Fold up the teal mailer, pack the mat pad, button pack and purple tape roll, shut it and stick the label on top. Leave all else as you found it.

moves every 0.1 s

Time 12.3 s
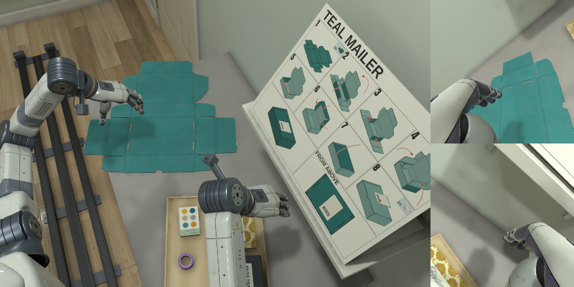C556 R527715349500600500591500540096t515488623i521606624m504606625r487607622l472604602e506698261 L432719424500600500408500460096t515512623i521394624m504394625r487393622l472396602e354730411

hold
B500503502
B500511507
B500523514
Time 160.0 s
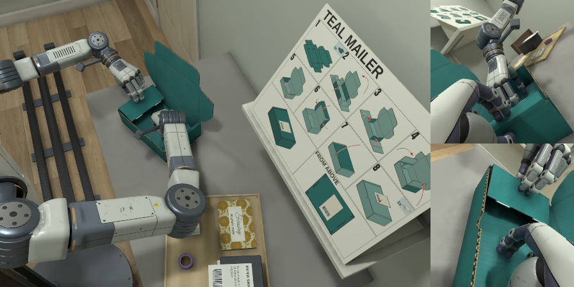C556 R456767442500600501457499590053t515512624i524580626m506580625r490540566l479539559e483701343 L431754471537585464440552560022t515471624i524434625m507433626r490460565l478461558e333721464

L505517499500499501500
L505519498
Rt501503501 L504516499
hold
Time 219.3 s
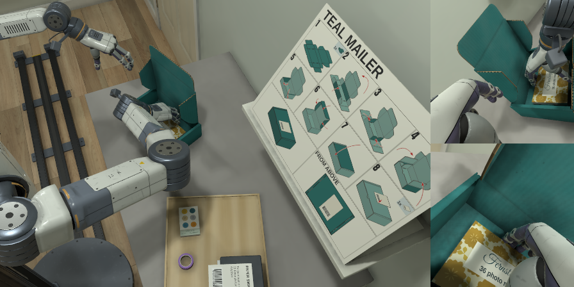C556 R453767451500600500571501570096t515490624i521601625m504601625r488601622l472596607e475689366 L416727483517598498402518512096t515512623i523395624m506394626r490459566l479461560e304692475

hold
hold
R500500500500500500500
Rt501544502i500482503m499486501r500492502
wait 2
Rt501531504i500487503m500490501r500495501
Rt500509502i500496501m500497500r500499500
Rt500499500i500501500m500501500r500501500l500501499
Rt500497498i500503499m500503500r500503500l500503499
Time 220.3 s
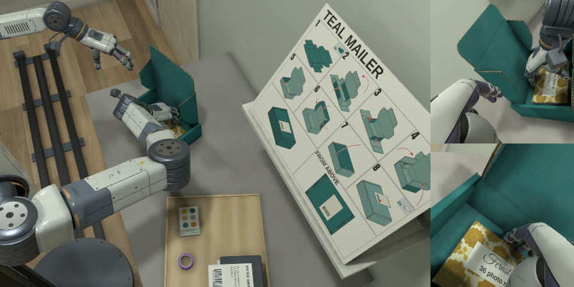C556 R453767451500600500571500570096t515488623i521604625m504603625r487603622l472596606e475689366 L416727483517598498402518512096t515512623i523394624m506394626r490459566l479461560e304692475

Rt500495497i500505498m500506499r500506499l500506497
Rt500493496i500507496m500508497r500508498l500511494
Rt499495498i500506497m500506498
Rt499500500l500505497
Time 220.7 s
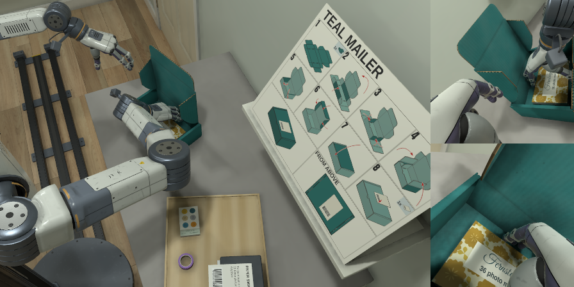C556 R453767451500600500571500570096t515482620i521607624m504611623r487611620l472607600e475689366 L416727483517598498402518512096t515512623i523395624m506394626r490459566l479461560e304692475

Rt500502501l500502499
hold
Rm500499500l500501499
hold
R500499500l500501499
R500495500
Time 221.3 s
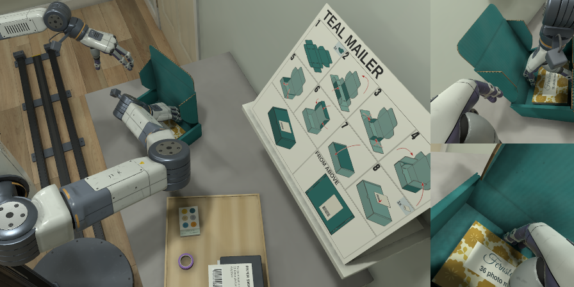C556 R453767451500600500571501570096t515484621i521606624m504610623r487611620l473606601e475689366 L416727483517598498402518512096t515512623i523395624m506394626r490459566l479461560e304692475

R500488499500500499500
R500478500l499502499
R499470500t500505503i500492502m500493502r500491502l499494504
R499465500t500510504i500488502m500488502r500486502l500490505e507478499
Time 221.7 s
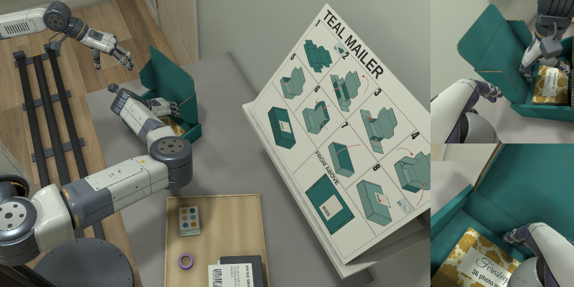C556 R452759451500600500571500570096t515485621i521604625m504609624r487609620l472605602e476685366 L416727483517598498402518512096t515512623i523394624m506394626r490459566l479461560e304692475

R498464498t500511503m500489502l500491505
R491470491t500510501i500498499m500494500r500495500l500497502
R485479480i500500499m500495500r500496500
R492488464500501500500t500501500i500501500m501500500l500499500
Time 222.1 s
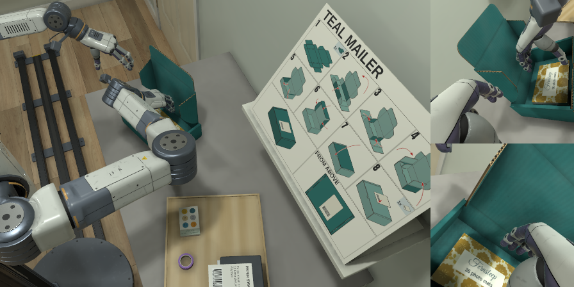C556 R449747447501600500571500570083t515498624i521595626m504597625r487597622l472596607e479679364 L416727483517598498402518512096t515512623i523395624m506394626r490459566l479461560e304692475

R504495452500502500500t500511501i500494500m500496500e520495468
R511499447500503501500t500503500i501500500m500499500e522494461
R512499447499503501500t500511501i500496501m500497500e520496459
R512499446499504500500t500495499i500502499m500499500e518497457
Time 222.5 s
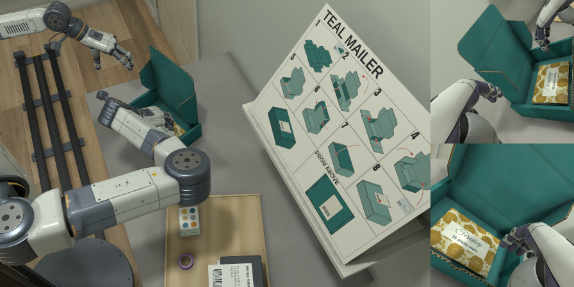C556 R452745427500600500574500568075t515504625i521593626m504595625r487595622l473592608e488677349 L416727483518598498402518512096t515512623i523395624m506394626r490459566l479461560e304692475

R513500447499505500500i500501499e515497457
R517501448499509500500e513498456
R521502451499512500500e510499457
R524503452500514500500e507500456
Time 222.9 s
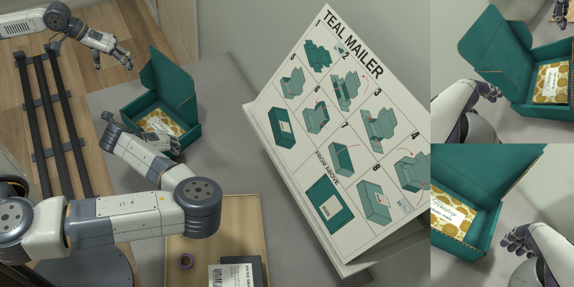C556 R459745406500600500581500558080t515499624i521594625m504594625r487595622l473592608e493676331 L416727483518598498402518512096t515512623i523395624m506394626r490459566l479461560e304692475

R525503453500516500500e505499456
R526504452499517500500e503498455
R527503453499517500500
R527504453499517500500
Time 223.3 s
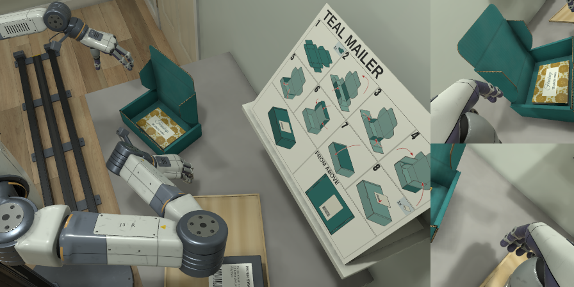C556 R469746386500600500592500538080t515499624i521594625m504594625r487595622l473592608e494676312 L416727483518598498402518512096t515512623i523395624m506394626r490459566l479461560e304692475

R526504453500517500500
R526504452500518500500e492495452
R524503456500516500500e490493457
R515501474499509500500
